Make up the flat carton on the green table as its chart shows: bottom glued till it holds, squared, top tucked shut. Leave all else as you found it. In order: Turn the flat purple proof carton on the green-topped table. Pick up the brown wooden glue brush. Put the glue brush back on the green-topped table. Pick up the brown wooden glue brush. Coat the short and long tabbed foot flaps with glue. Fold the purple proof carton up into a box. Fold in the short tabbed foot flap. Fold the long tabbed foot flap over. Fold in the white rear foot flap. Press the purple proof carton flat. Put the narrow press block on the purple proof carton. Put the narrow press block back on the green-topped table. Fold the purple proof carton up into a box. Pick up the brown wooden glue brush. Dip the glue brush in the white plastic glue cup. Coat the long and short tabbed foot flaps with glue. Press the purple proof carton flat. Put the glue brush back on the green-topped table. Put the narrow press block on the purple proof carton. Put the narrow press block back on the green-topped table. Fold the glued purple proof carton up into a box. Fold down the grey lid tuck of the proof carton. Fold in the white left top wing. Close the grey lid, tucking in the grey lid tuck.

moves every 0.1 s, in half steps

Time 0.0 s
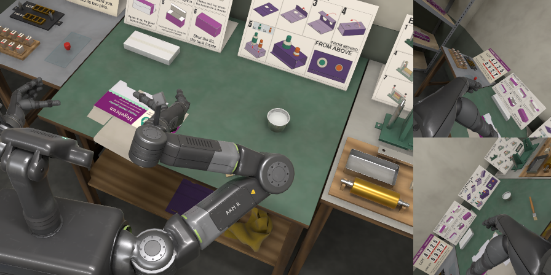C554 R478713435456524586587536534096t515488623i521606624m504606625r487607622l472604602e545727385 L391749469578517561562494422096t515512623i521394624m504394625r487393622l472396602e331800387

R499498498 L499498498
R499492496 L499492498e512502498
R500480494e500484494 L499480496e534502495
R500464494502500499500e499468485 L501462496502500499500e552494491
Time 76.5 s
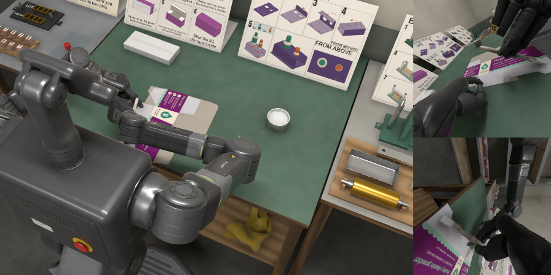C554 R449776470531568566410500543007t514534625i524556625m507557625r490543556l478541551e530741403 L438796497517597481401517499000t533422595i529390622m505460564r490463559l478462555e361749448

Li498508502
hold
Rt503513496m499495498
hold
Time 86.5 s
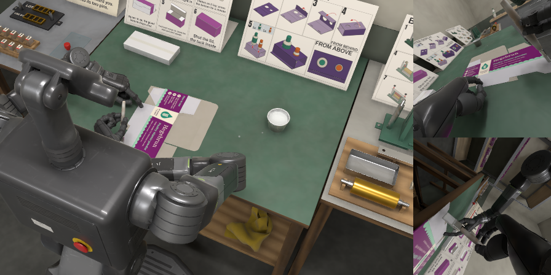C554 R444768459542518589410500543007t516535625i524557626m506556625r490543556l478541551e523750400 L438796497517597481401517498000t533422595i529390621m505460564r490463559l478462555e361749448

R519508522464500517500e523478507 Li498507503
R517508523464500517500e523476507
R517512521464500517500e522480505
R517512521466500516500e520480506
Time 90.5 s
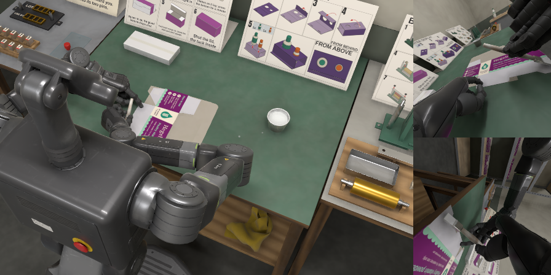C554 R446775468537550578409500542007t515535625i523557625m506556625r490543556l478541551e526745403 L438796497517597481401517498000t533422595i529390621m505460564r490463559l478462555e361749448

R506498508
R506498508
R505498506
R503496507
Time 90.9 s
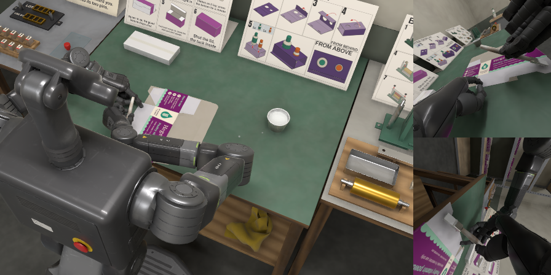C554 R447775470537550578409501542007t515535625i523557625m506556625r490543556l478541551e527744403 L438796497517597481401517499000t533422595i529390621m505460564r490463559l478462555e361749448

R503486505
R502478504
R502480499
hold
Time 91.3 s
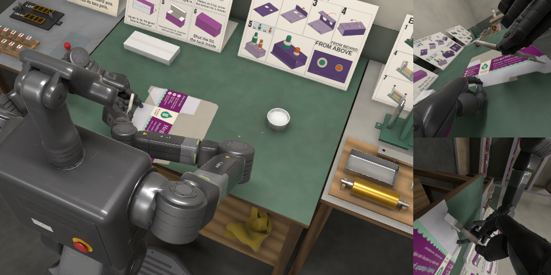C554 R447772470537550579409500542007t515535625i523557625m506556625r490543556l478541551e527743404 L438796497517597481401517499000t533422595i529390621m505460564r490463559l478462555e361749448

hold
hold
Rt501509497
hold
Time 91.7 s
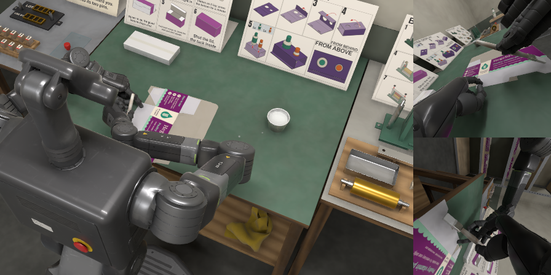C554 R447772470537550578409500542007t515535625i523557625m506556625r490543556l478541551e527743404 L438796497517597481401517499000t533422595i529390621m505460564r490463559l478462555e361749448

R504492500
R512474503e512480507
R528452502e527468509
R546440503e544458504
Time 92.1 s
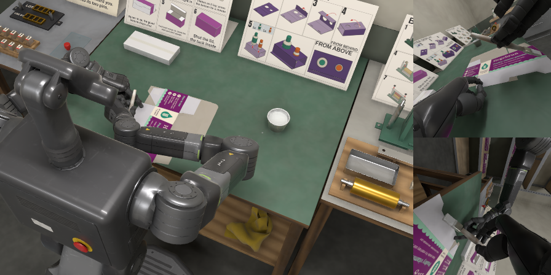C554 R450767471537550579409500542007t515535624i523557625m506556625r490543556l478541551e529740405 L438796497517597480401517499000t533422595i529390621m505460564r490463559l478462555e361749448

R567440501
R589444500 Li498507502
R604452499
R611458500500504500500
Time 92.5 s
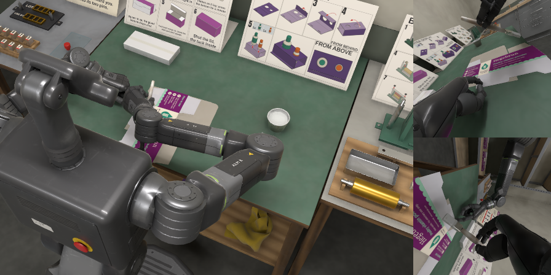C554 R467757471537550578409500542007t515535624i523557625m506556625r490543556l478541551e543732400 L438796497517597481401517499000t533422595i529390621m505460564r490463559l478462555e361749448

R612464502502506499500e580454444
R613474506505508497500e571462440
R614482508506510495500e563468437
R615490509506514495500e552476438
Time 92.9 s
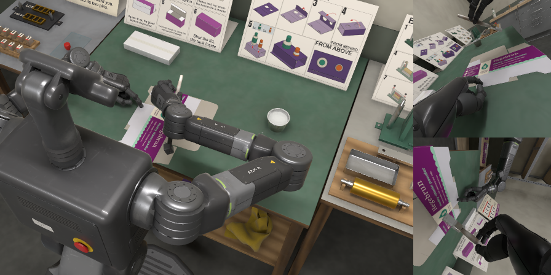C554 R488752472542547578412501547007t515535624i523557625m506556625r490543556l478541551e557724389 L438796497517597481401517499000t533422595i529390621m505460564r490463559l478462555e361749448

R616490511506516495500
R619492512508516494500
R616492511508514494500
R616494511508516494500
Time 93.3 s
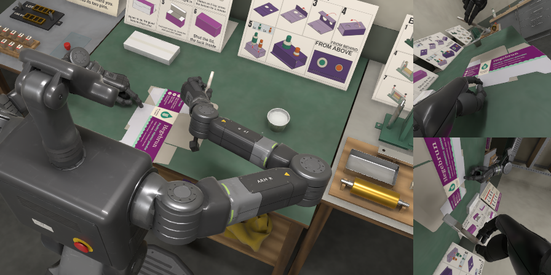C554 R511751474551541575417501556007t515535624i523557625m506556625r490543556l478541551e565721377 L438796497517597481401517499000t533422595i529390621m505460564r490463559l478462555e361749448

R614492512508516494500
R613494510508516494500e523484451
R614492512508514494500
R616492511508514494500 Li499506503
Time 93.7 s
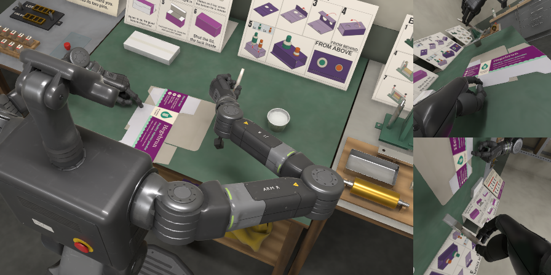C554 R533749477560535572423501564007t515535624i523557625m506556625r490543556l478541551e570718367 L438796497517597481401517499000t533422595i529390621m505460564r490463559l478462555e361749448

R614492512508514494500
R613494510508516494500
R614494512507516492500 Li499505502
R616492511508516494500 Li498506502
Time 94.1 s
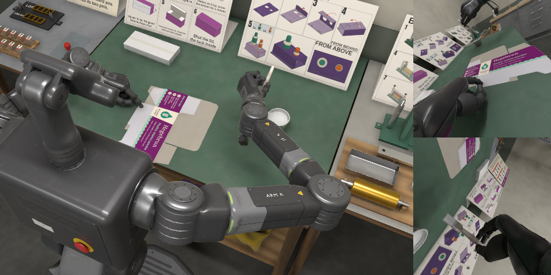C554 R555748479569529567430501572007t515535624i523557625m506556625r490543556l478541551e571717361 L438796497517597481401517499000t533422595i529390622m505460564r490463559l478462555e361749448

R610496512508514494500
R593508509506512495500
R570526507505510496500 Li499504501
R539544503e494524501
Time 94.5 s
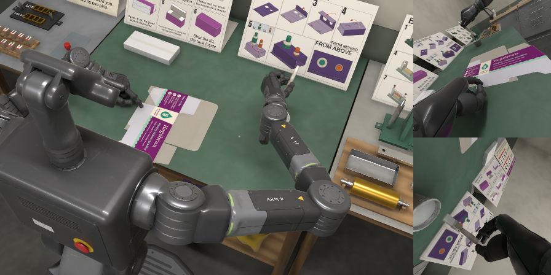C554 R573751480575524562436500577007t515535624i523557625m506556625r490543556l478541551e571719358 L438796497517597481401517499000t533422595i529391622m505460564r490463559l478462555e361749448

R513548500
R499532498
R497512499
hold
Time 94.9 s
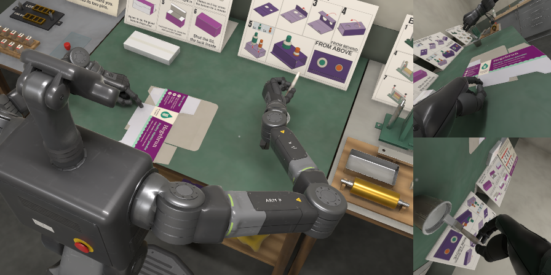C554 R573756480575524562436500577007t515535624i523557625m506556625r490543556l478541551e570723359 L438796497516597481401517499000t533422595i529390621m505460564r490463559l478462555e361749448

hold
hold
hold
hold
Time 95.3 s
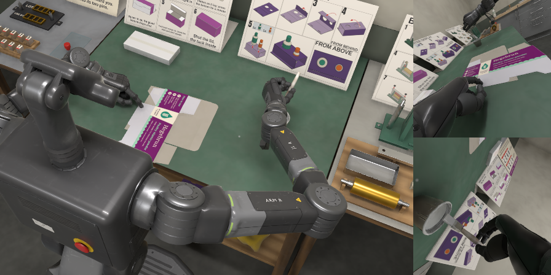C554 R573757480575524562436500577007t515535624i523557625m506556625r490543556l478541551e570723359 L438796497516597481401516498000t533422595i529390621m505460564r490463559l478462555e361749448

R498496501
Li498505501
hold
hold
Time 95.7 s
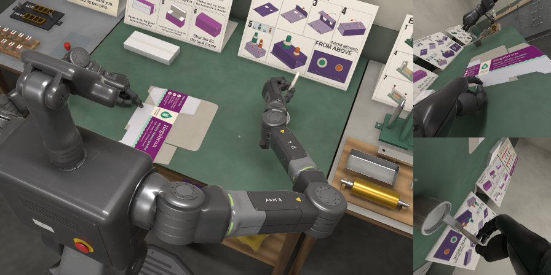C554 R573756480575524562436500577007t515535624i523557625m506556625r490543556l478541551e570723359 L438796497516597481401516499000t533422595i529390621m505460564r490463559l478462555e361749448

R501512502 Li498506502
R501526506 Li498507502
R502538508 Li498507503
R502536508
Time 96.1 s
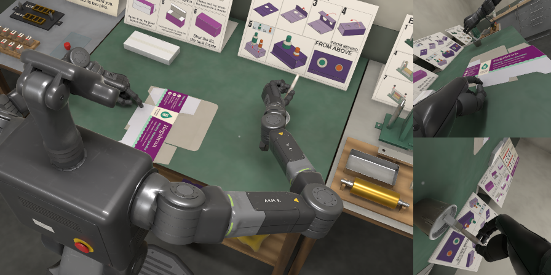C554 R574761482575524562436500577007t515535624i523557625m506556625r490543556l478541551e569726360 L438796497516597481401516499000t533422595i529390621m505460564r490463559l478462555e361749448

R503530505
R501524502 Li499506502
R500516500
R497520499
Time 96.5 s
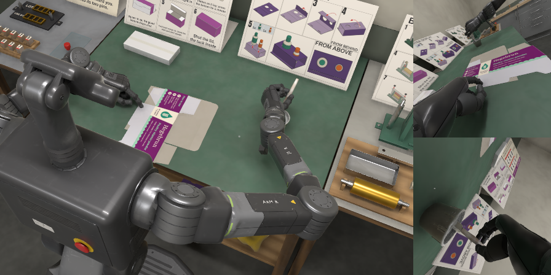C554 R574766482575524562436500577007t515535624i523557625m506556625r490543556l478541551e567730361 L438796497516597481401517499000t533422595i529390621m505460564r490463559l478462555e361749448

R500518500
R499518498
R502510499 Li498505502
hold
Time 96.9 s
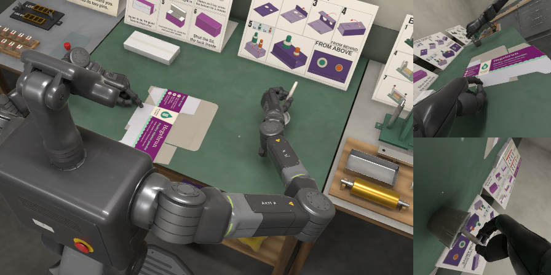C554 R574769482575524562436500577007t515535624i523557625m506556625r490543556l478541551e566732361 L438796497516597481401517499000t533422595i529390621m505460564r490463559l478462555e361749448

R501498502
Ri500495498m499497499
R501498502
hold
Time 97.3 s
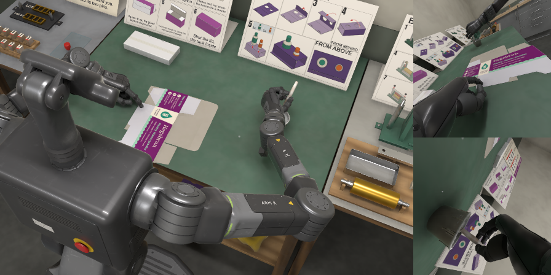C554 R574769483575524562436500577007t515535624i524557625m506556625r490543556l478541551e566733361 L438796497516597481401517499000t533422595i529390621m505460564r490463559l478462555e361749448

R503498501
hold
R503498501
R501496502
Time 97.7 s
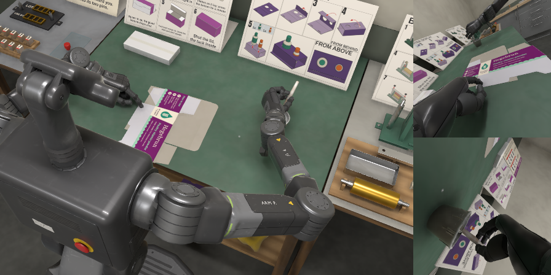C554 R575769483575524562436500577006t515535624i524557625m506556625r490543556l478541551e566733361 L438796497516597481401517499000t533422595i529390621m505460564r490463559l478462555e361749448

R501488502
R500482500
R499476498
R499474498
